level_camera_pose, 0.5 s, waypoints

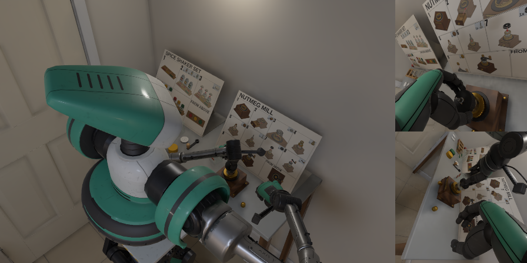R 245 1016 679, 23 95 20, -45 -8 89, 33, tips 15 23 124, 24 70 125, 6 71 125, -10 40 66, -22 39 59. L 133 1046 884, -2 100 -1, -1 -1 -100, 43, tips 15 -16 124, 23 -74 125, 6 -74 125, -10 -43 56, -22 -42 51. Base. Camera 2051, 0 70 72, 100 1 0
R561754420523595520455492589033t500500500i500500500m500500500r500500500l500500500 L533762471498600499499499400043t500500500i500500500m500500500r500500500l500500500 B500500500

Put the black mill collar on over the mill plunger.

Rm500500499l501501499 L534762471496600501418498443028t502475494i499511498m500511497l501501501
